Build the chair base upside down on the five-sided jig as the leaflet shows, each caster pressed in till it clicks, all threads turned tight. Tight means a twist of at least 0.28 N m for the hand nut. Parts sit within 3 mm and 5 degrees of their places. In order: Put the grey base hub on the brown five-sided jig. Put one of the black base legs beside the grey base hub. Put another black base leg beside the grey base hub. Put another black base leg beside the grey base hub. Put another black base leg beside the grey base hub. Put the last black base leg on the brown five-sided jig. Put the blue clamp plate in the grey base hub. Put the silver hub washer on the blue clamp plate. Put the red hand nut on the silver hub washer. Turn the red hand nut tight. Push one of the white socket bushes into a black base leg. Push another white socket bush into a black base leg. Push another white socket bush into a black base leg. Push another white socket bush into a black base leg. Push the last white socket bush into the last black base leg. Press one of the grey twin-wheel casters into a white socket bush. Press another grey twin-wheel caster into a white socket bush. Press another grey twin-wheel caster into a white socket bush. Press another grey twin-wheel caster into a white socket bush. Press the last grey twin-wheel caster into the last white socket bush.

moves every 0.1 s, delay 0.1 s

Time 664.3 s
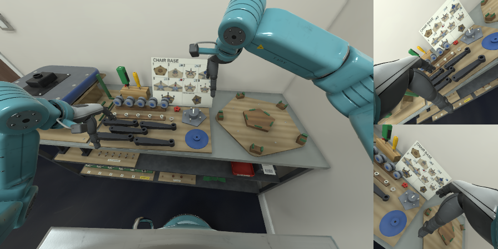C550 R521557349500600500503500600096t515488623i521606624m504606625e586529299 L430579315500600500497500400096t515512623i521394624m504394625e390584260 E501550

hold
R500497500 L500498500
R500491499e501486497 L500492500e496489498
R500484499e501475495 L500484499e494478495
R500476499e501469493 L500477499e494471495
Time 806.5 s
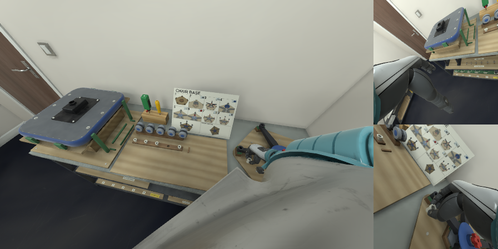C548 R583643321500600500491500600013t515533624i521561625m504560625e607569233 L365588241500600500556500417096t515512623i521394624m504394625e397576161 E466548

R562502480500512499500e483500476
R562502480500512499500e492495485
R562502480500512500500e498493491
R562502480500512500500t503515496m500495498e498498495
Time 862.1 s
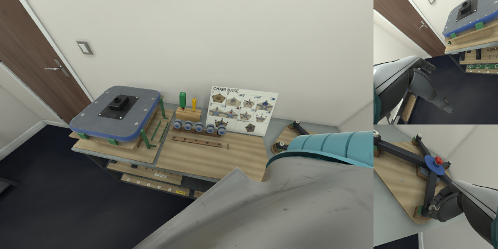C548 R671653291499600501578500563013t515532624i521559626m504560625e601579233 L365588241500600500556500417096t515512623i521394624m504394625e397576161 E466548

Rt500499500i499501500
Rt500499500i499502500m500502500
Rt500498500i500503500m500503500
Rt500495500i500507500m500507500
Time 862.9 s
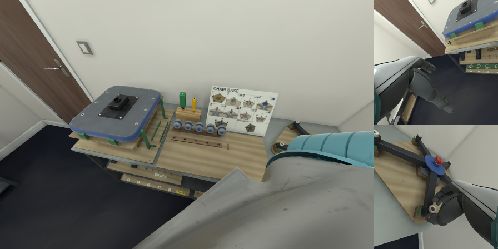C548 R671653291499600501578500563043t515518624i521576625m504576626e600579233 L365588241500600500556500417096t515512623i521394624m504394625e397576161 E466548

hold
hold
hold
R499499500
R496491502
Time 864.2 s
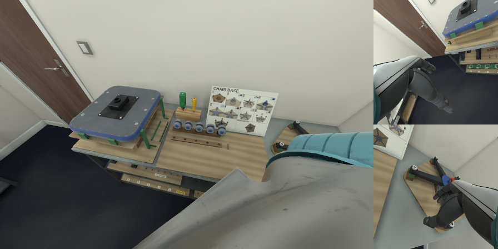C548 R641643308500600500570500571056t515511624i521582626m504582625e592583227 L365588241500600500556500417096t515512623i521394624m504394625e397576161 E466548

R444496533500493501500
R444497533500493501500
R444497533500493500500
R444497534500493500500e502508519
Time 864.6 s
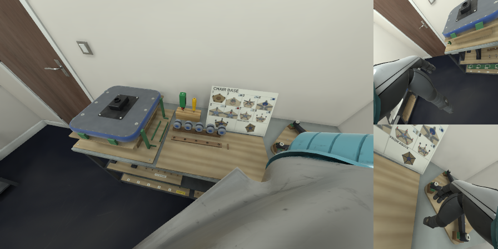C548 R621641320500600500563500577056t515511624i521582626m504582625e586591231 L365588241500600500556500417096t515512623i521394624m504394625e397576161 E466548

R444497534500494501500e520497522
R444498532500493501500e519499527
R444499532500493501500e502511532
R443498533500493500500e490518537
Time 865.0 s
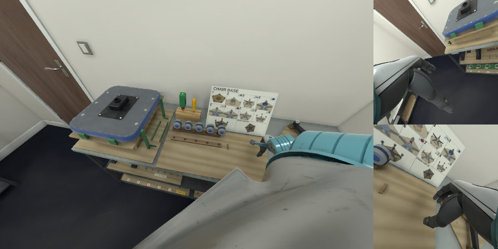C548 R594640336500600500554500584056t515511624i521582626m504582625e589593241 L365588241500600500556500417096t515512623i521394624m504394625e396576161 E466548

R443498533500493500500
R444499533500493500500
R445499533500494500500
R444499533500494501500
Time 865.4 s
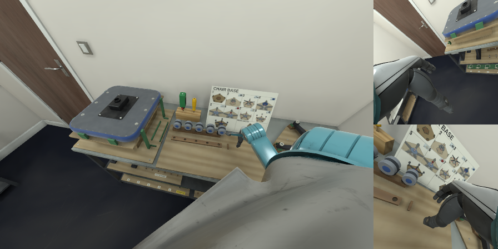C548 R573640349500600500547500588056t515511624i521582626m504582625e583601257 L365588241500600500556500417096t515512623i521394624m504394625e397576161 E466548

R443499533500493501500
R444499533500493500500
R444499533500493500500e470502541
R444500532500493501500
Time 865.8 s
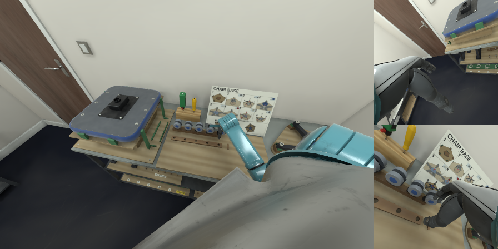C548 R546639365500600500537500593056t515511624i521582626m504582625e570606275 L365588241500600500556500417096t515512623i521394624m504394625e397576161 E466548

R444500532500493501500
R443500532500493500500
R444500533501493500500
R444500532501494501500
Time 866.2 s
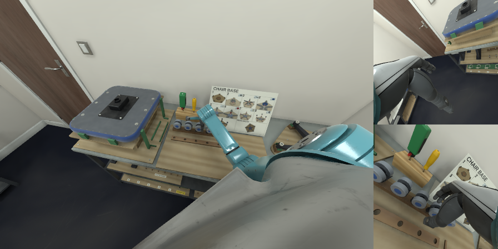C548 R525639377500600499529501596056t515511624i521582626m504582625e555604292 L365588241500600500556500417096t515512623i521394624m504394625e397576161 E466548

R447500530500494501500
R457500525500495500500e472482528
R469500518501496500500e486484523
R485501510e496490513
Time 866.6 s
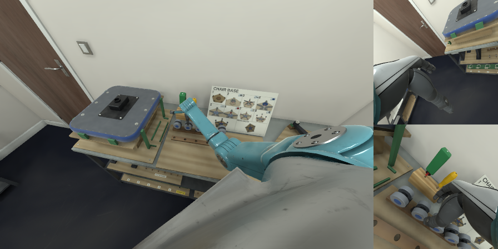C548 R502639390501600499520500598056t515511624i521582626m504582625e540597305 L365588241500600500556500417096t515512623i521394624m504394625e397576161 E466548

R495500503500499501500
hold
hold
R501505499
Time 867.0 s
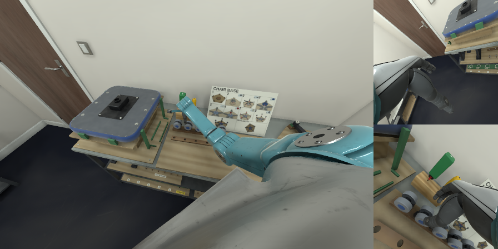C548 R499639392500600500519500598056t515511624i521582626m504582625e538594309 L364588241500600500556500417096t515512623i521394624m504394625e397576161 E466548

R501510498
R501512498
R500513499
R500517499
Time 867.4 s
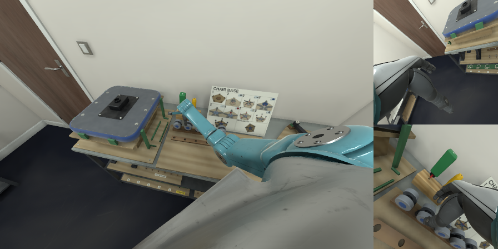C548 R499643391500600500519500598056t515511624i521582626m504582625e538595308 L365588241500600500556500417096t515512623i521394624m504394625e397576161 E466548

R500521499
R500521500
R500518500
R500510500
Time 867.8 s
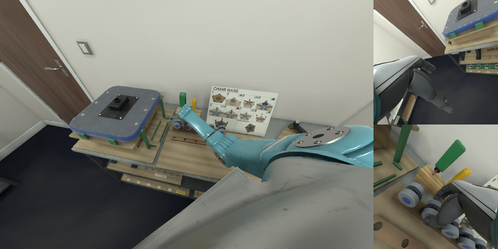C548 R499651391500600500519500598056t515511624i521582626m504582625e537595307 L365588241500600500556500417096t515512623i521394624m504394625e397576161 E466548

hold
R500500500
hold
Rt500504500i500498500m500497500
Rt500510500i500492500m500492500
Rt500513500i500488500m500488500
Rt500501500i500499500m500499500
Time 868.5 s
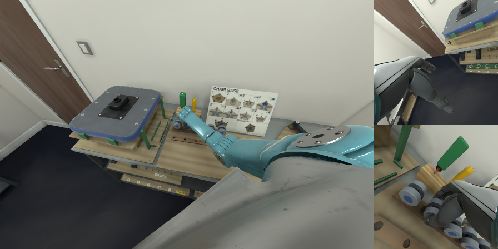C548 R499653391500600500519500598050t515515625i521580626m504579625e537595307 L365588241500600500556500417096t515512623i521394624m504394625e397576161 E466548

Rt500507498i500497499m500499499
Rt501518496i500491498m500497498
Rt502526494i499484497m500492498
Rm500491498
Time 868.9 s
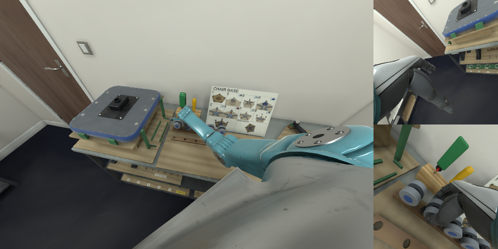C548 R499653391500600500519500598042t515519624i521576625m504577625e537595307 L365588241500600500556500417096t515512623i521394624m504394625e397576161 E466548

R500498500t502525494i499482496m500489498
R500491500
R500484500
R500479500
